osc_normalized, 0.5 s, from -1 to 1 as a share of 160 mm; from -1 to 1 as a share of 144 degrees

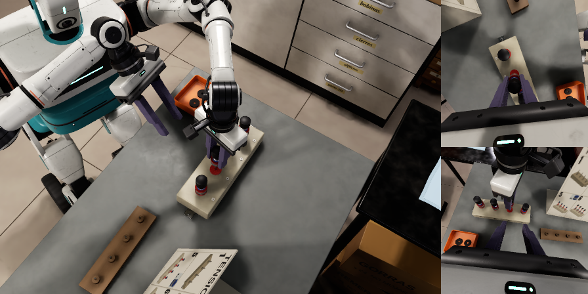R 440 65 207, 54 18 -82, 32 -95 0, 46. L 549 130 116, 0 0 -100, -100 -9 0, 29. Base. Camera 957 -275 1135, -36 36 -86, 63 77 6

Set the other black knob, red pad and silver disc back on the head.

[0.000, 0.000, 0.000, 0.000, 0.000, 0.000, 0.29, -0.001, -0.002, -0.179, 0.000, 0.000, 0.000, 1.00, 0.000, 0.000, 0.000]
